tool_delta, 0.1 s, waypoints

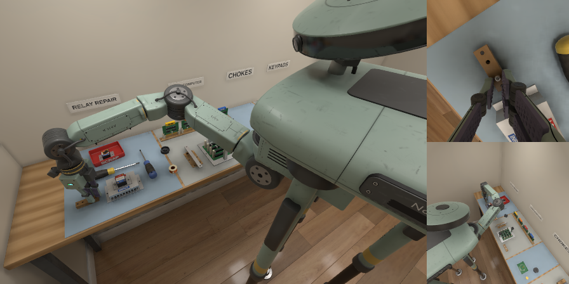R -416 605 415, 0 100 1, -1 -1 100, 12. Base. Camera 637, 2 64 77, 100 -3 0

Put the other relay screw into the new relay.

R500500500500500500496 B500500500
